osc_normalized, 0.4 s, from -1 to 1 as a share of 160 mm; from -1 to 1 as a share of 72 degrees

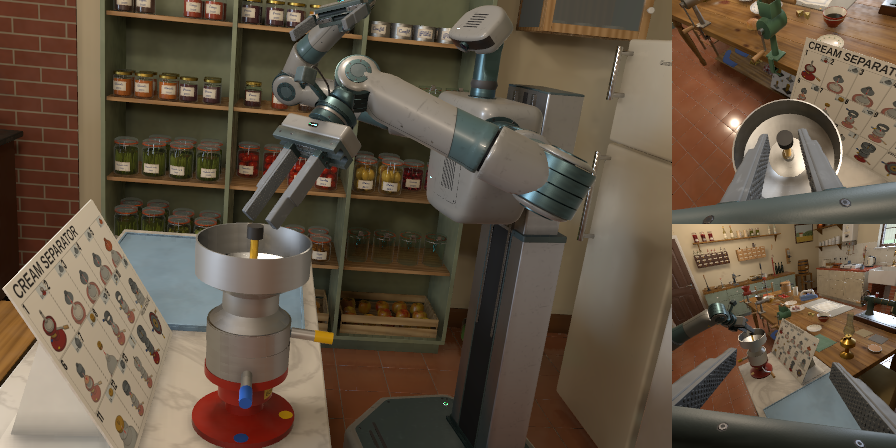R 464 -51 597, 55 77 -33, 73 -63 -27, 128. L 664 605 335, 57 38 -72, 56 -83 1, 40. Base. Camera 801 1526 601, -25 -93 -28, -97 23 9

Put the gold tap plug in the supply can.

[0.000, 0.000, 0.000, 0.000, 0.000, 0.000, -1.00, -0.246, -0.166, 0.312, 0.001, 0.001, 0.000, 0.38, 0.000, 0.000, 0.000]
